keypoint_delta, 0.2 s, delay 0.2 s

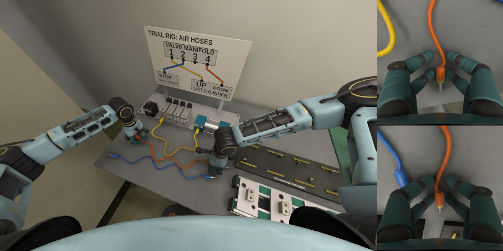R 117 572 196, 0 100 0, 20 0 98, 17, tips 19 -16 131, 19 17 131, -19 17 131, -19 -17 131. L -252 572 333, 0 100 -1, -63 0 -77, 18, tips 18 17 131, 19 -17 131, -19 -17 131, -19 17 131. Base. Head -2 54. Camera 587, 0 81 59, 100 0 0

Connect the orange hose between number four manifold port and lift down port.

R500501500503500513497500486t500507500i500492500m500497500r500504500 L500501500507500508491500489t500493500i500507500m500502500r500499500 B500500500
